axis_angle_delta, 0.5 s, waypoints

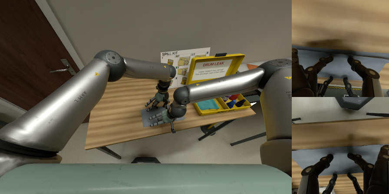R 416 -130 26, 24 7 -97, -21 98 2, 36, tips 0 -28 145, 23 101 131, 0 26 147, -23 99 133. L 517 -108 31, -14 -1 -99, 22 -98 -2, 36, tips 0 28 145, 23 -102 129, 0 -26 147, -23 -101 131. Base. Head 0 52. Camera 131 -2 641, 61 0 -79, 0 -100 0

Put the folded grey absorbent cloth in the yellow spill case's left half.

right position: 0.0 0.0 -1.0; rotation: 0.99 0.10 0.06 0.6; gripper: 3.7; thumb: 0.0 -0.1 0.0; index: 0.0 0.2 -0.2; middle: 0.0 0.0 0.0; ring: 0.0 0.4 -0.4
left position: 0.2 0.0 -1.0; rotation: 0.10 0.99 0.09 0.5; gripper: 3.7; thumb: 0.0 0.0 0.0; index: 0.0 0.0 0.0; middle: 0.0 -0.1 0.0; ring: 0.0 -0.2 -0.2
base: 0.0 0.0 0.0
